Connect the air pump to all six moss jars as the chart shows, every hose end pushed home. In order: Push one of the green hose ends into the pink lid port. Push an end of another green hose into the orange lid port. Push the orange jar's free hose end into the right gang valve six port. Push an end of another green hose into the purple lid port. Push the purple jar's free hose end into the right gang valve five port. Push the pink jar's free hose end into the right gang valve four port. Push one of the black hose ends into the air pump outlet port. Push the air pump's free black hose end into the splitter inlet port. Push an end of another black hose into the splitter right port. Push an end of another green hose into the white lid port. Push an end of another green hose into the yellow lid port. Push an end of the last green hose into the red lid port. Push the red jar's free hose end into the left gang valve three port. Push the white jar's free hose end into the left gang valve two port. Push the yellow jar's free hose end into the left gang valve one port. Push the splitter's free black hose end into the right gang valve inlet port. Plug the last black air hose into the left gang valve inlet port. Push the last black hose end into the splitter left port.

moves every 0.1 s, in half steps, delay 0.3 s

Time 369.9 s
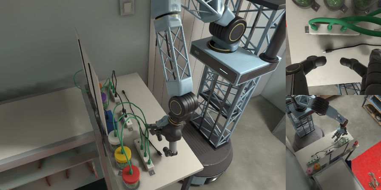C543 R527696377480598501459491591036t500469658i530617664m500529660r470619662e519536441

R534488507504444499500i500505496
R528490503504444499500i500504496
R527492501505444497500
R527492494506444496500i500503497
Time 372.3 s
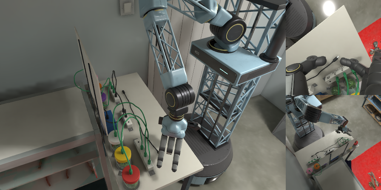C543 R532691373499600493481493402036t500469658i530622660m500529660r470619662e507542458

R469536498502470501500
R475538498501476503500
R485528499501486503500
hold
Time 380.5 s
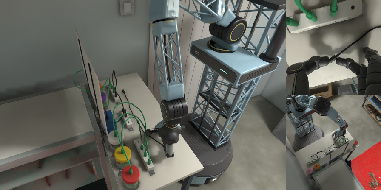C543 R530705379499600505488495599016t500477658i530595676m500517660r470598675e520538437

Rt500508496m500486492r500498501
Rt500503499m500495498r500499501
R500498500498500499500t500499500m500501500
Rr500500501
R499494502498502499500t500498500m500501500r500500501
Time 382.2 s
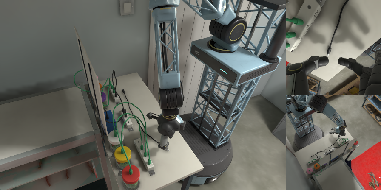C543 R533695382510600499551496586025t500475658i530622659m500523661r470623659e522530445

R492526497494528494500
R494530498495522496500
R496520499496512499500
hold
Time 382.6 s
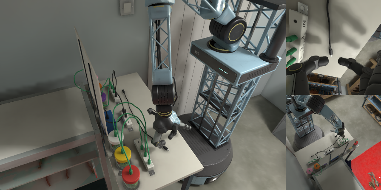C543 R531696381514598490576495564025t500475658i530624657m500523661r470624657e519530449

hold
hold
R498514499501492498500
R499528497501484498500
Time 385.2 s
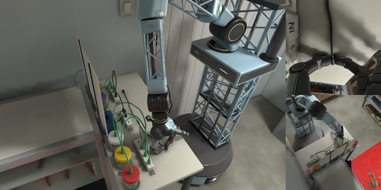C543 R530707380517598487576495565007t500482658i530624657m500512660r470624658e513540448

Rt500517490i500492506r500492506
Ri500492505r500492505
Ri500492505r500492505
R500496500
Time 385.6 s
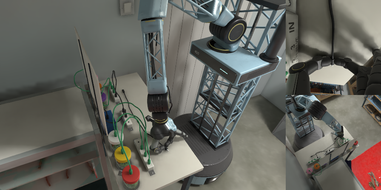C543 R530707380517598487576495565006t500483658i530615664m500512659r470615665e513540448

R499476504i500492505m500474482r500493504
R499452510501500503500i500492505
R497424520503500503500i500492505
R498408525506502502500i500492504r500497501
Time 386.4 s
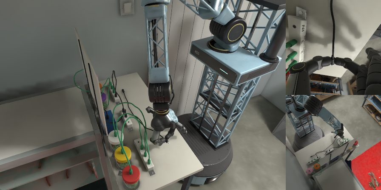C543 R529693384516598489576495564005t500483658i530601673m500512660r470600674e517529456

R495390551512502502500e565428564
R496390551512502502500
R497392552511502504500
R496392551511502504500
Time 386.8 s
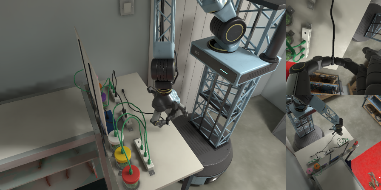C543 R529671393513599495578493563005t500483658i530595676m500512660r470595676e530512469

R496392551512502502500
R496390551512502502500
R496390551512504502500
R496394549510504501500
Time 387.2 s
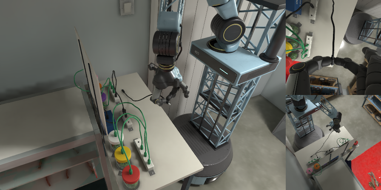C543 R528648404509600502579492561005t500483658i530594676m500512660r470594676e546498481

R497414539510502501500e577472523
R498434531508500501500e547484524
R496446526508500501500e528492524
R496448526508500503500e526492523
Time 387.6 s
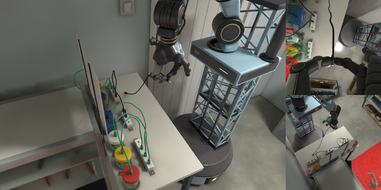C543 R527626414507599508580490558005t500483658i530594676m500512660r470594676e568487489

R496452526509498509500e540490511
R494462525513492517500e556486491
R496500507513490519500e520496485
R496540486509488518500
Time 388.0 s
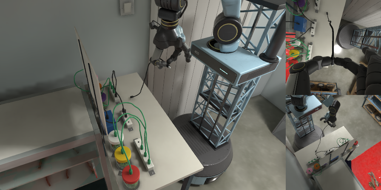C543 R526613420505599513581488558005t500483658i530594676m500512660r470594676e578484493

R494566475507488517500
R494570473506486521500e408526490
R499570464506482525500e396534482
R497572459508480528500e393542466
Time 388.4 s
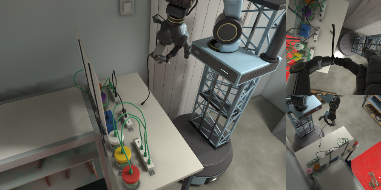C543 R525612422492598520578494562005t500483658i530594676m500512660r470594676e581483492

R495570458509480530500e401546448
R498562457508480532500e413548437
R501556460508478534500e420552429
R499554460508478534500e421560421
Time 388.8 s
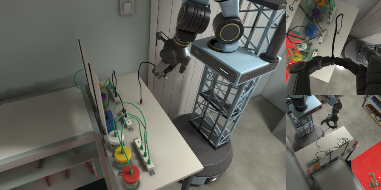C543 R523627416474594524571502571005t500483658i530594676m500512660r470594676e560490488

R498556457507478536500e420570412
R495554458505476535500e436570403
R496554461505476535500e459562396
R497552465506474534500e476560395
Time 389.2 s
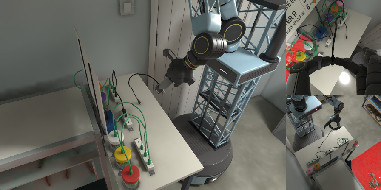C543 R522639407451584523558512581005t500483658i530594676m500512660r470594676e543501474

R496556467506468532500e481562399
R492556474509462528500e482562408
R491554482510460527500e487560418
R491550484511458525500e501552422
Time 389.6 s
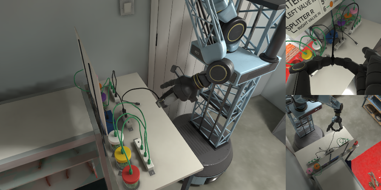C543 R521650399429569516540520590005t500483658i530594676m500512660r470594676e533515453

R490550486511456525500e501552429
R489548488509456524500
R488550492506456525500
R486548491506454525500
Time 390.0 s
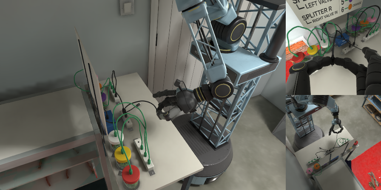C543 R519661394415553499510518598005t500483658i530594676m500512660r470594676e530527436

R487548489504454527500
R486550491502454526500
R484552492497454527500
R478552490496454526500
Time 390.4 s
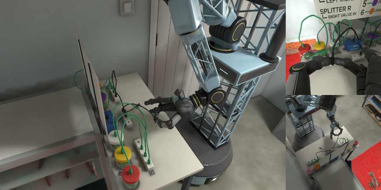C543 R516671391412539474477512597005t500483658i530594676m500512660r470594676e528540424

R468554489494456523500
R457552490495462521500
R444546492495470515500e469568504
R439538494496480511500
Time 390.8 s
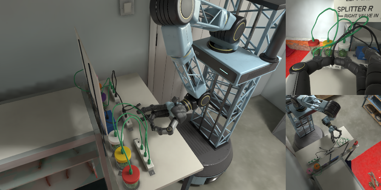C543 R513681387419523446446505584005t500483658i530594676m500512660r470594676e524558414

R444528498498490506500
R461520497499494502500
R480508497
R493502502502500501500
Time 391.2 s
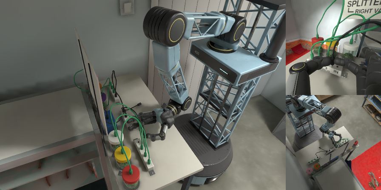C543 R503690385431512429428501570005t500483658i530594676m500512660r470594676e519573413

hold
hold
hold
hold
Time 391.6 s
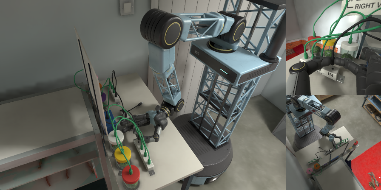C543 R498693384433511427427500568005t500483658i530594676m500512660r470594676e517574414

hold
hold
hold
hold
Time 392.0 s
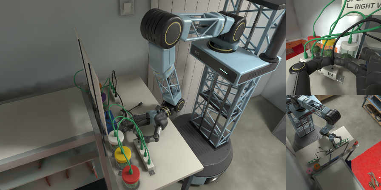C543 R498693384432511427427500568005t500483658i530594676m500512660r470594676e517574414

hold
hold
hold
hold
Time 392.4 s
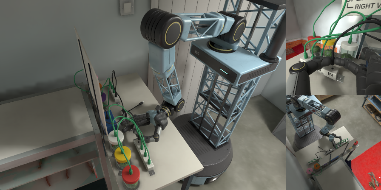C543 R498693384432511427427500568005t500483658i530594676m500512660r470594676e517574414

hold
hold
hold
hold
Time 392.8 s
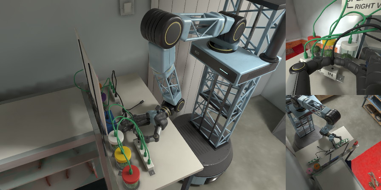C543 R498693384432511427427500568005t500483658i530594676m500512660r470594676e517574414

hold
hold
hold
hold
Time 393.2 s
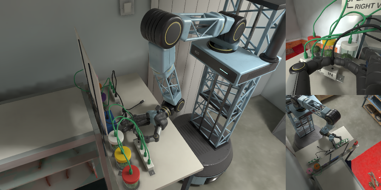C543 R498693384432511427427500568005t500483658i530594676m500512660r470594676e517574414

hold
hold
hold
hold
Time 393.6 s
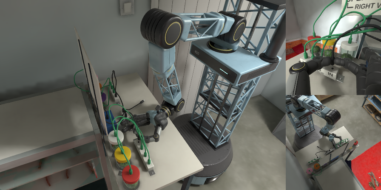C543 R498693384432511427427500568005t500483658i530594676m500512660r470594676e517574414

hold
hold
hold
hold
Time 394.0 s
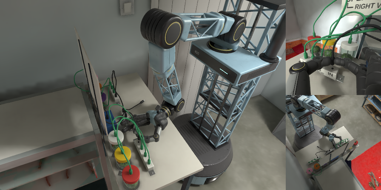C543 R498693384432511427427500568005t500483658i530594676m500512660r470594676e517574414

R498506499497500503500
R496512499496500505500
R497514501497500503500
R498508499
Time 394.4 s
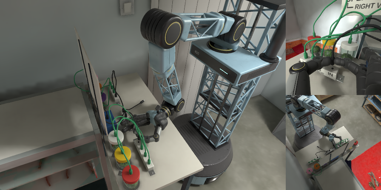C543 R498693384432511427427500568005t500483658i530594676m500512660r470594676e517574414

R500508500
R500510500
R499510502
R500508500
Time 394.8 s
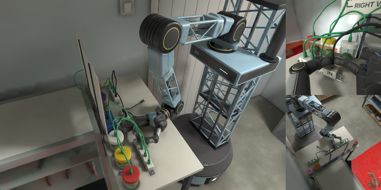C543 R497695384432508427427500568005t500483658i530594676m500512660r470594676e516579414

R500506500
hold
hold
hold
